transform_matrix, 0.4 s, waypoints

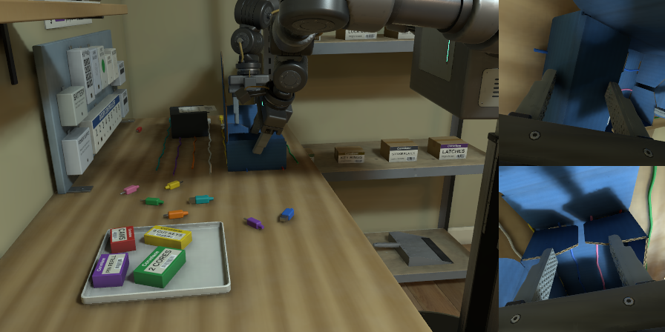R 558 -179 77, -2 17 -98, -99 -14 -1, 60. L 531 15 75, 36 -42 -83, 12 -86 49, 57. Base. Camera 489 1053 371, 6 -94 -33, -100 -5 -2
right matrix: 0.142 -0.990 -0.016 0.558 -0.974 -0.143 0.174 -0.179 -0.175 -0.009 -0.985 0.077; gripper: 0.060
left matrix: 0.924 0.122 0.362 0.531 0.279 -0.862 -0.424 0.015 0.260 0.493 -0.830 0.075; gripper: 0.057
base: 0.000 0.000 0.000

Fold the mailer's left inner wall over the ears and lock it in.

right matrix: 0.140 -0.990 -0.026 0.557 -0.975 -0.142 0.172 -0.180 -0.174 0.001 -0.985 0.069; gripper: 0.061
left matrix: 0.902 0.139 0.409 0.545 0.195 -0.976 -0.099 0.011 0.386 0.169 -0.907 0.065; gripper: 0.049
